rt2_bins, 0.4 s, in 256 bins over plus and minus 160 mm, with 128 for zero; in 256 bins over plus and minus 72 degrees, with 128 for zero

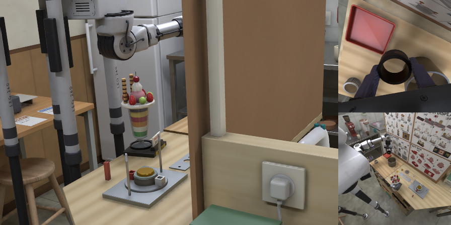R 738 154 145, -2 0 -100, 45 -90 -1, 56. Base. Camera 1065 -1463 551, -39 87 -29, 92 39 -6

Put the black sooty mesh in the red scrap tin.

0 146 182 111 127 128 109 135 128 128 128
